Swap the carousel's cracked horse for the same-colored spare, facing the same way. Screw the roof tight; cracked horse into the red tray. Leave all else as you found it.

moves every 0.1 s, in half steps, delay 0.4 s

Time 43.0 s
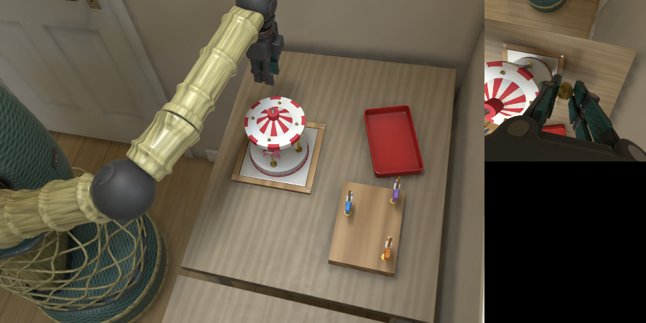C559 R479747455500600500538500593025e415698355

R494584548500558500500
R495580539500550500500
R498566527502536499500
R498554516502522499500
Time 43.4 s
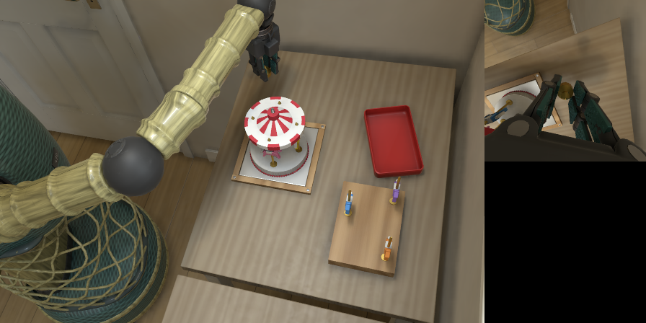C559 R477764472500600499582501558025e417701368

R499538507500510500500
R499526503
R498516501
R498510501
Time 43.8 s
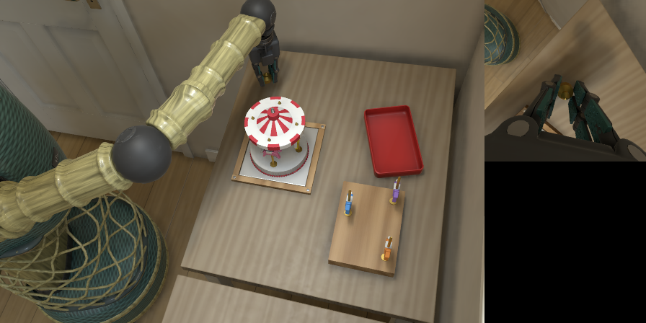C559 R476780481500600499596501527025e419706377

R500510500500500500500
R500510500500500500521
hold
hold
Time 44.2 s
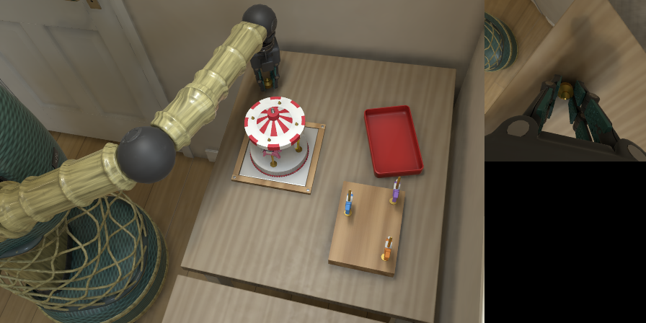C559 R476788482500600500598500520025e420708378

hold
hold
hold
R498494501
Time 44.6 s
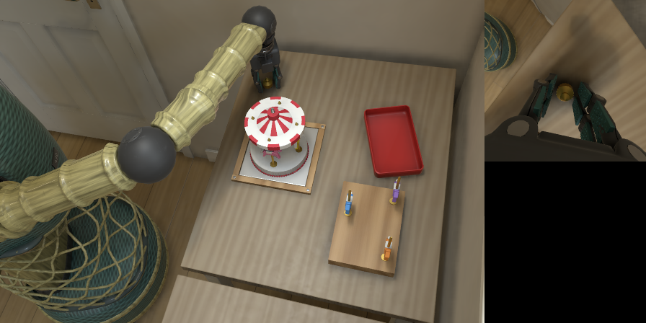C559 R476789482500600500598500520046e420709378

R498486501
R500476500
R499466498500502500500
R500450496504506498500
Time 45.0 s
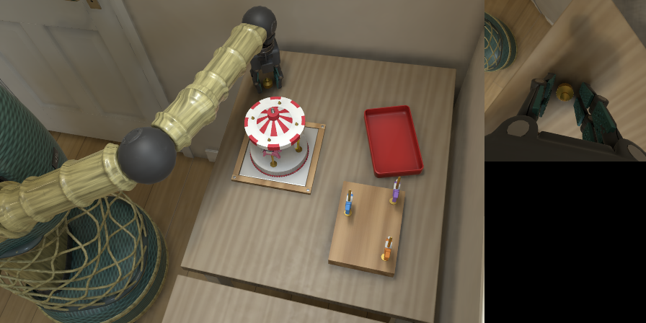C559 R476789482500600500598500520046e420709378

R501436491507512497516
R500424480510524493500
R502414473515534489500
R501406467520542487500
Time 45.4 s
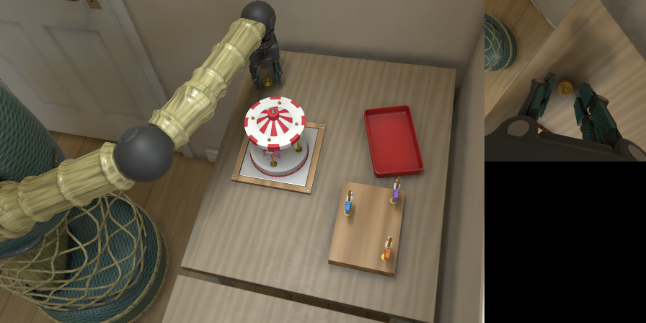C559 R476783482500600500598500519046e419707377

R503400462522548486500e459428424
R504400459524550485500
R502400458523550483500
R503412451523552483500
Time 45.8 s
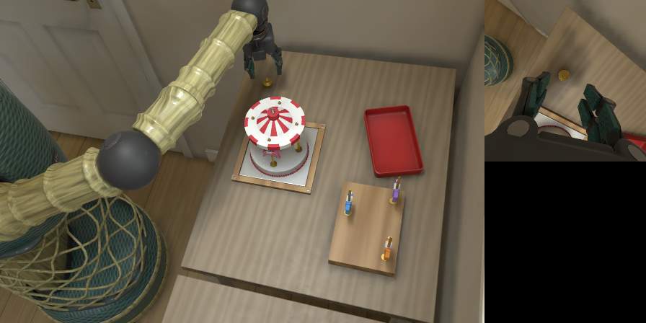C559 R476768478506600508600494503062e416697368

R503426442524552485500
R504446429524550485500
R505464415524550485500
R505478404523552483500
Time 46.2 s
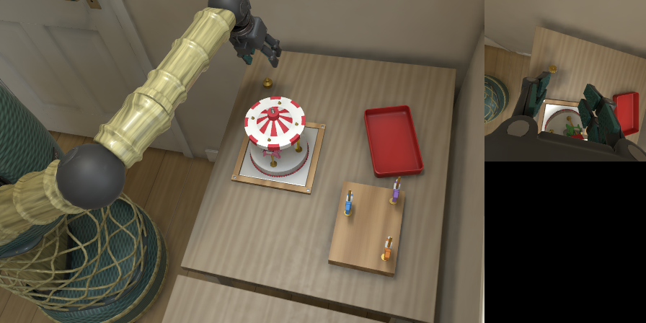C559 R477744468526594521590484460062e406682352

R507486399522552484500
R505482400522550486500
R505478404522548486500
R504482418519542488500
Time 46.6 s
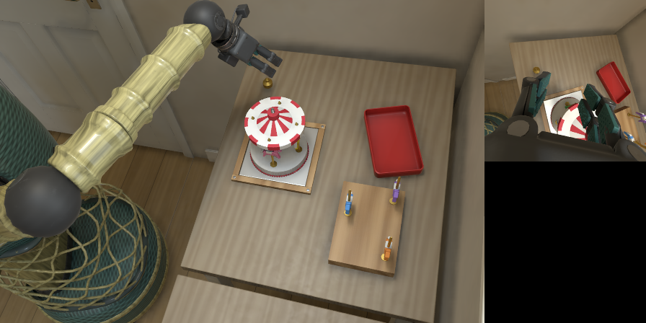C559 R478734451546585525566486426062e393670336

R504492437513532490500
R503508462508520494500
R502518480504512498500
R501520491500506500500
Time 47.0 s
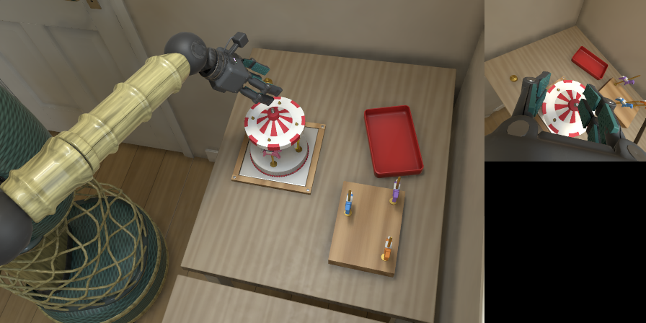C559 R479730430563575519534495406062e379662322

R499516498
R498512501
hold
R501502502
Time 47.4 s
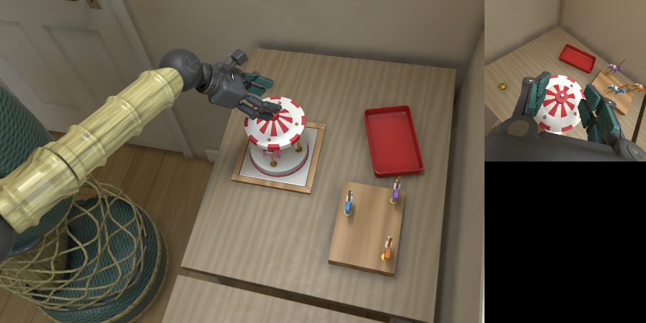C559 R480731422568572515521500402062e374660317

hold
hold
hold
R503506501502500499484
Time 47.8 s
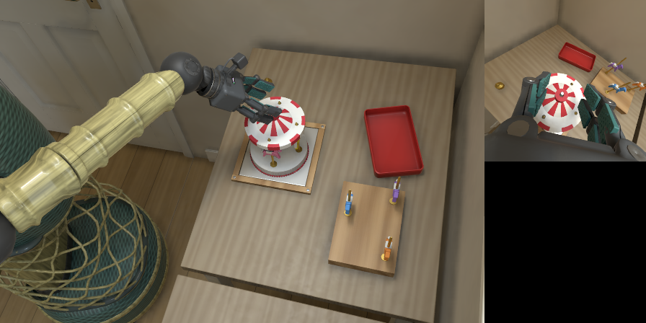C559 R480733422568572514520500402062e374660318

R505512502
R510520502
R512524503
R511524504
R509520505499502498500
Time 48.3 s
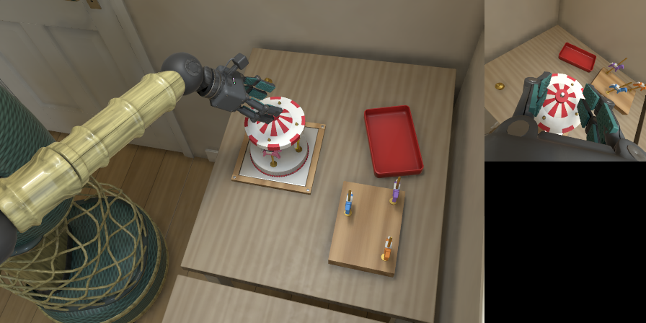C559 R480734422568572515520501402051e375661318

R506512504
R503506503
hold
R500502500
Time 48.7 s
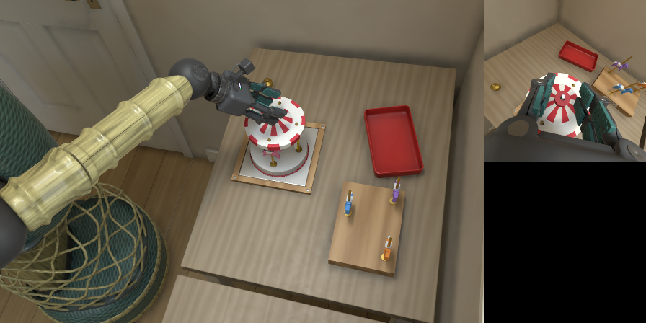C559 R483739422568572514520501402046e377662319

R500500500500500500460
R500500500500500500460
R500500500500500500460
hold
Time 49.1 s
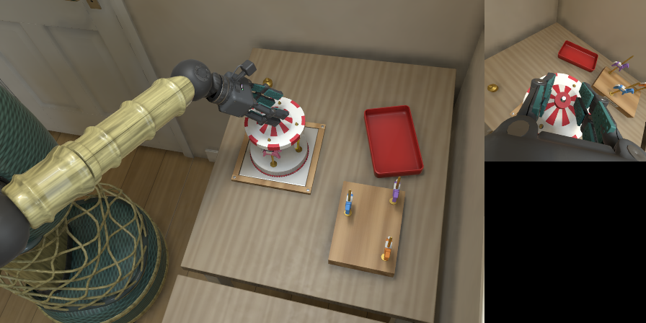C559 R483741423569571514520500402046e378662321

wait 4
R500494500
R500488500
R499476503
R498464501
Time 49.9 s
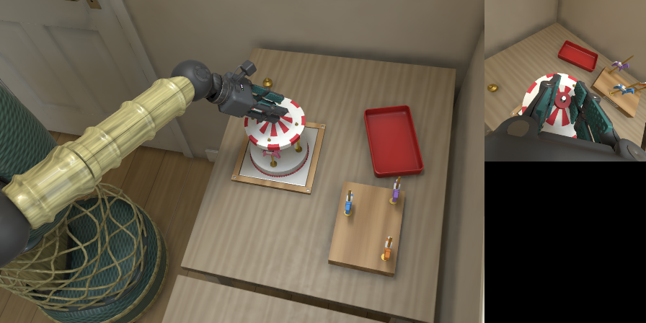C559 R483741423569571514520500402028e378662321

R498454501
R498448501
R499444498
R498446494
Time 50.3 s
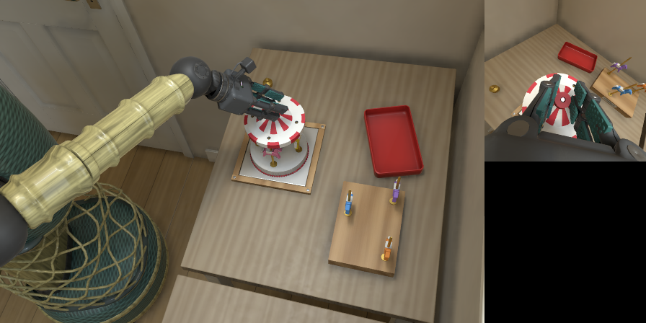C559 R483739423569571514520500402028e378662320

R494454481
R489462463500498500500
R482472442
R478482424
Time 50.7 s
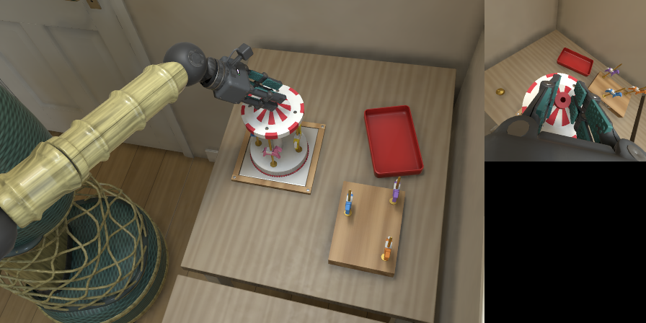C559 R483726422569571514519500402028e375660319

R476490413
R473498407
R476510413
R479524420
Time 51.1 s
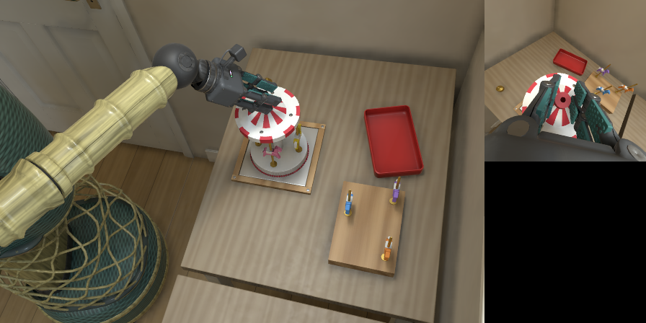C559 R481720415569571514520500402028e370660311

R482544434
R486562447
R488578462
R490592467
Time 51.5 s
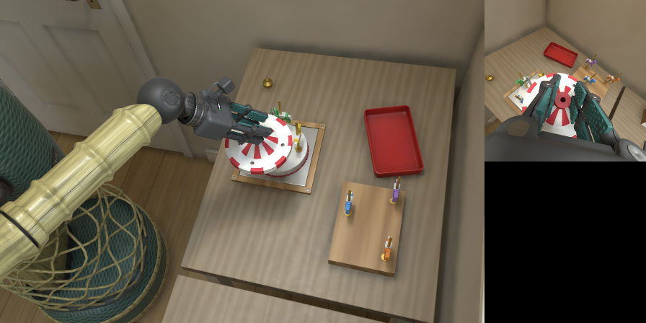C559 R475720393569571515520501402028e360666294

R491598469
R492596471
R491594473500502500500
R492592475
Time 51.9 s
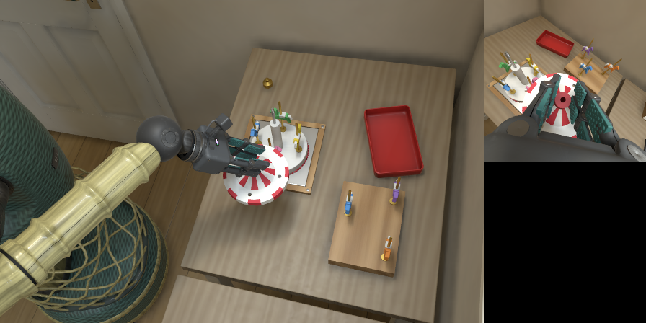C559 R472732383569571515520501402028e357674283

R492584477
R494574481
R495558489
R498546494
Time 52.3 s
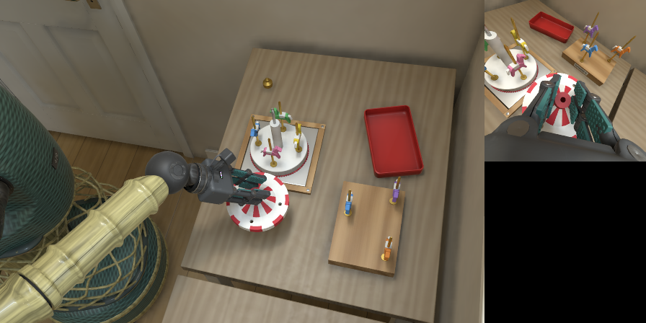C559 R470756376569571514520501402028e359682277

R499532498
R498524501
R498514501
R498508501
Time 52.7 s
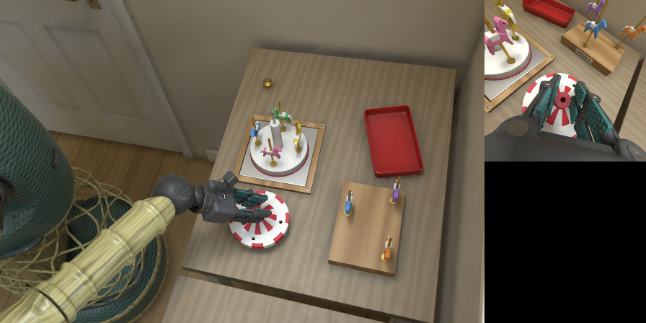C559 R469772372569571514520501402028e361689273

hold
R501500502500500500522
hold
hold
